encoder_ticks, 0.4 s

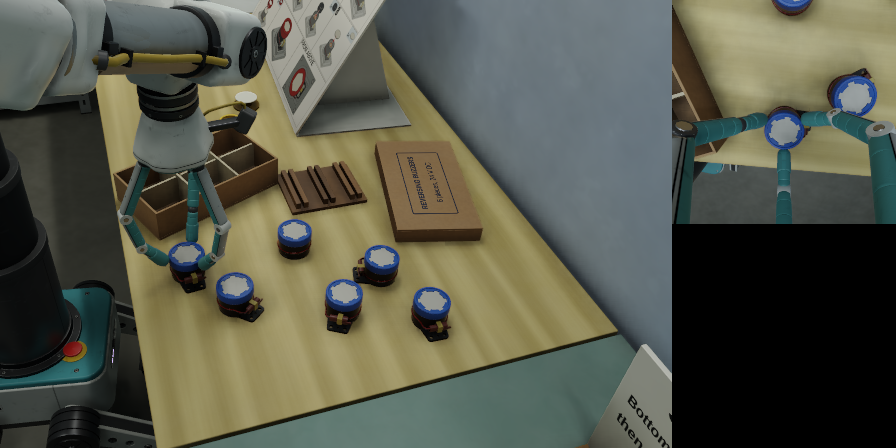R joints 72 70 -106 119 -113 65 -20, 325 -274 38, 0 0 -100, -25 -97 0, 41, tips 0 -27 200, 24 14 199, -24 14 200. Torso joints 460. Base. Camera 370 -902 624, 16 74 -66, 98 -16 6
2872,2840,841,3404,757,2791,1823,41,0,-27,200,24,14,199,-24,14,200,460,0,0,2048

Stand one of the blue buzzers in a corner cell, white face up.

2877,2843,844,3411,762,2799,1823,24,0,-12,195,6,4,193,-6,3,194,460,0,0,2048
